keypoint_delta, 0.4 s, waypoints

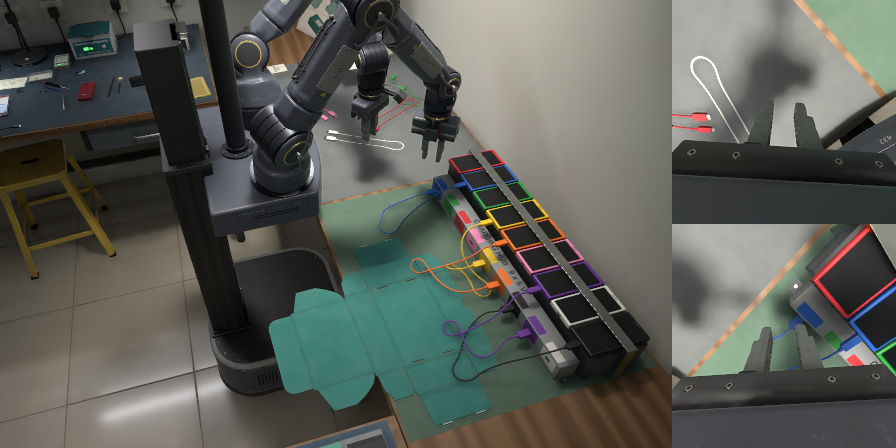R 238 869 1112, 1 100 2, 92 0 -40, 26. L 78 869 1214, 0 100 0, -61 0 -79, 23. Base. Camera 998, -1 71 70, 100 2 0

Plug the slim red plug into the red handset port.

R461500541494500474502500522 L500510560486500518514500482 B500500500
